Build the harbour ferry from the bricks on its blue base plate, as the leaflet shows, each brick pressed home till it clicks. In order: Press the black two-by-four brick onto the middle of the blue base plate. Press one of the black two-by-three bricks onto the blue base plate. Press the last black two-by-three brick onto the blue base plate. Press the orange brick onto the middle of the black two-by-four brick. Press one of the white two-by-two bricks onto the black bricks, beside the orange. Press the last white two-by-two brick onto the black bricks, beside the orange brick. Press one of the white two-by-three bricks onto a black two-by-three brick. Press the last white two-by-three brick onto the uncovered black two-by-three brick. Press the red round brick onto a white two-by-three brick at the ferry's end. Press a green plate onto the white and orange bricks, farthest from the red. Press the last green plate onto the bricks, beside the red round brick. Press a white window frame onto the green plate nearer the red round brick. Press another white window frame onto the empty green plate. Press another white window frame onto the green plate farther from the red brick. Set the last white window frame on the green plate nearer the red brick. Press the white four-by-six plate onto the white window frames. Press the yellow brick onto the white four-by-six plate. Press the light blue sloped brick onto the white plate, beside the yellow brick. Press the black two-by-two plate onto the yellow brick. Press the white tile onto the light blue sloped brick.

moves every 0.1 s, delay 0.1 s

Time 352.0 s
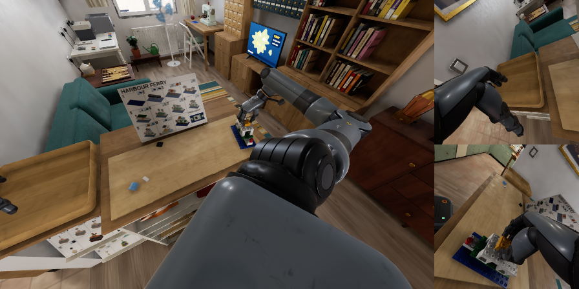C551 R537629397498600501404498473026t517525624i525568624m506568625r486543556e582570322 L368587282500600500585500447096t517513622i529394623m506393625r482393621e397583190 E442551

hold
hold
R500500500
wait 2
R501503500
R502506501501499499500
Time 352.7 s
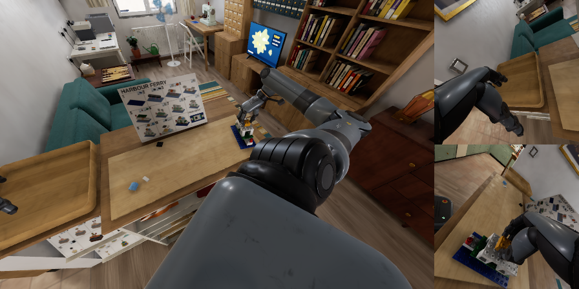C551 R537629397498600501404498473026t517525624i525568624m506568625r486543556e582570322 L368587282500600500585500447096t517513622i529394623m506393625r482393621e397583190 E442551

R502506501
R501505500
R500503499
R499501497
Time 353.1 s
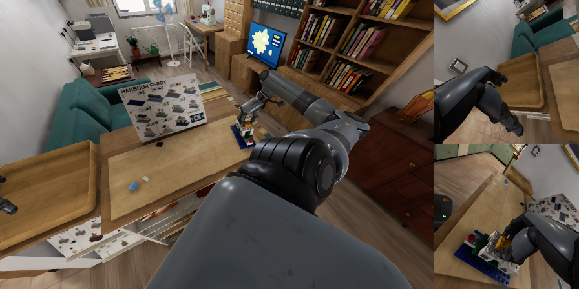C551 R537632397499600502404499472026t517525624i525568624m506567625r486543556e582571322 L368587282500600500585500447096t517513622i529394623m506393625r482393621e397583190 E442551

R500501497
R502501498
R502501500
R502501501
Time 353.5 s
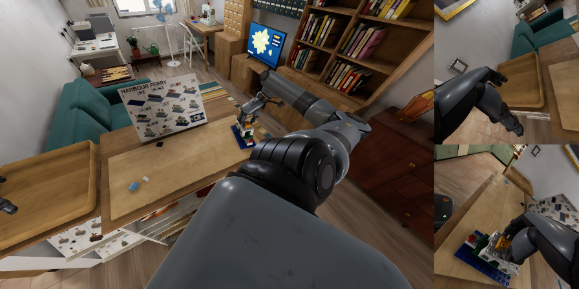C551 R537632396499600502404499472026t517525624i525568624m506567625r486543556e582571322 L368587282500600500585500447096t517513622i529394623m506393625r482393621e397583190 E442551

R501500502
R499500502
R499501501
hold
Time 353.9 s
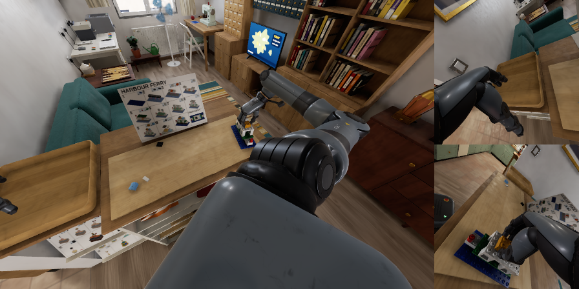C551 R537632397499600501404499472026t517525624i525568624m506567625r486543556e582571322 L368587282500600500585500447096t517513622i529394623m506393625r482393621e397583190 E442551

R500500499
hold
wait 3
R500503500t503529490i499486496m500486494r500500501
R500505500t504536486i499482495m500483493
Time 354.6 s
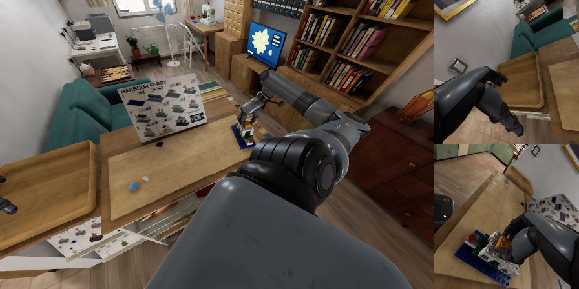C551 R537632397499600502404499472026t517525624i525568624m506567625r486543556e582571322 L368587282500600500585500447096t517513622i529394623m506393625r482393621e397583190 E442551

R500507500
R500510500m500483493
R500511500i499482494r500500499
R500511500
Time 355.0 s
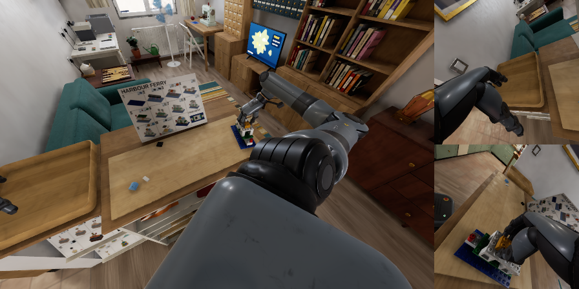C551 R537633397499600502404499472025t517525624i525567625m506567624r486543557e582572323 L368587282500600500585500447096t517513622i529394623m506393625r482393621e397583191 E442551

R500511500499500499500t504536485
hold
hold
hold
hold
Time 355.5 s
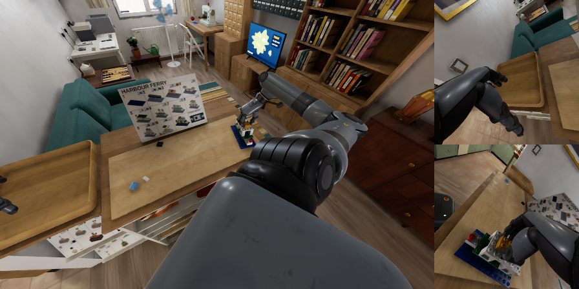C550 R537633398499600502404500472025t517525623i525567624m506566624r486543556e581572323 L368587282500600500585500447096t517513622i529394623m506393625r482393621e397583191 E442551

R501506500
R501502500t503528491i499487497m500487496
R500502500t501510498i500495499m500495499
R500502500t500499500i500501500m500500499
Rt500499500m500501500
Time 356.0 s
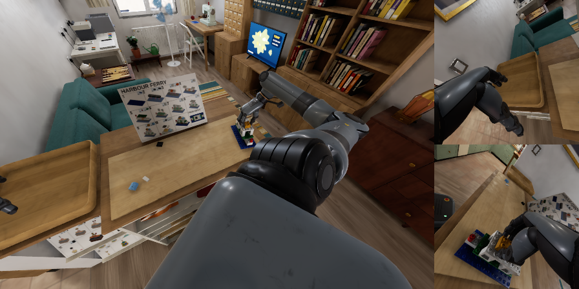C551 R537633397499600501404500472026t517524624i525567624m506567624r486543556e582571322 L368587282500600500585500447096t517513622i529394623m506393625r482393621e397583190 E442551

Rt500499500i500502500m500502500
Rt500499500i500502500m500502500
Rt500495500i501506500m500506500r500499502
Rt500492499i501511500m500508500r500499505
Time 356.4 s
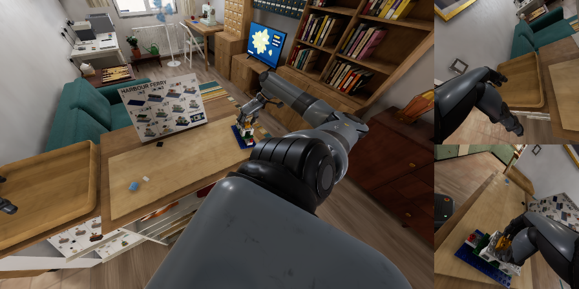C551 R537633397499600501404500472031t517522624i526569624m506569624r486543556e582572322 L368587282500600500585500447096t517513622i529394623m506393625r482393621e397583190 E442551

Rt500494500i501512500r500499505
Rt500497500i501510500r500499505
Ri500501500m500503500r500499505
Rt500501500i500497500m500502501r500499505
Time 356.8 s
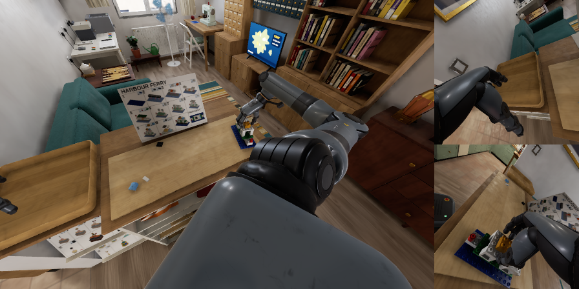C551 R537633397499600501404500472047t517515623i527581624m506576624r487541562e582572322 L368587282500600500585500447096t517513622i529394623m506393625r482393621e397583190 E442551

Rr500499504
hold
hold
R500491500
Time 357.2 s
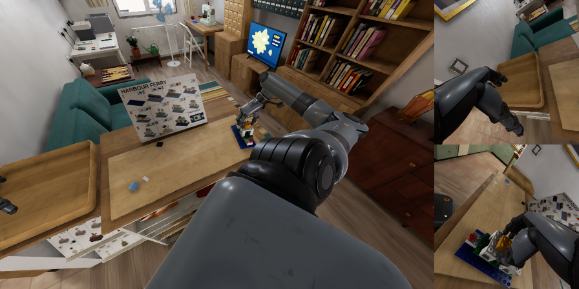C551 R537633397499600501404500472045t517516623i526578624m506578625r487540567e582572322 L368587282500600500585500447096t517513622i529394623m506393625r482393621e397583190 E442551

R500482500e504491498
R500475499e505488499
R500474499
R500483500
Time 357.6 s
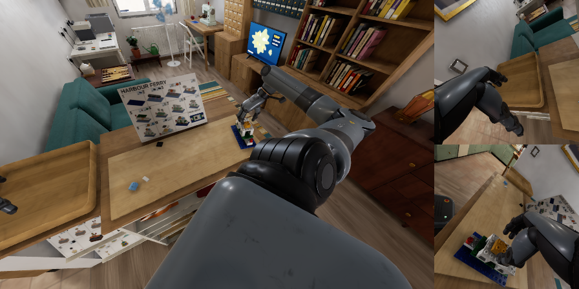C551 R537625396499600502404500472045t517516623i526578624m506578625r487540567e583568322 L368587282500600500585500447096t517513622i529394623m506393625r482393621e397583190 E442551

R500494500
hold
hold
hold
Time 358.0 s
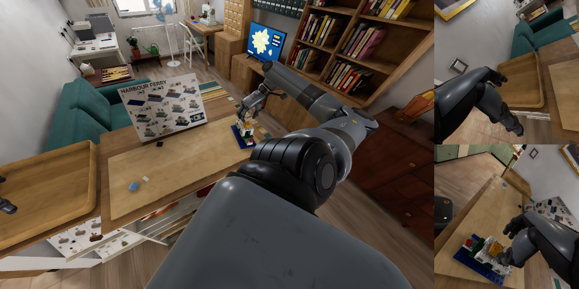C551 R537622396499600501404500472045t517516623i526578624m506578625r487540567e584567322 L368586282500600500585500447096t517513622i529394623m506393625r482393621e397583190 E442551

Rt500497501i500504502m500495498
Rt500488501i501513502m500480487
Rt500479500i502521500m500472472
Rt500476498i502521498m500472459
Rt500481497i501515497m500485464
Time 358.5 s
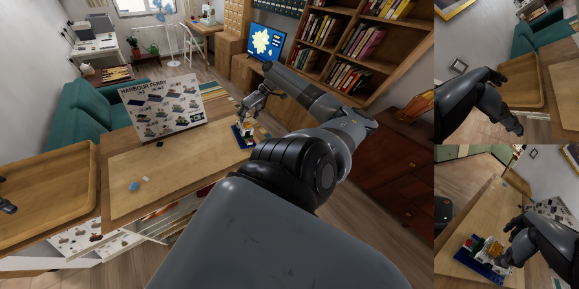C551 R537622396499600501404500472052t517506625i527590626m506559612r487540567e583567322 L368586282500600500585500447096t517513622i529394623m506393625r482393621e397583190 E442551

hold
hold
Ri500501500m500500497
hold
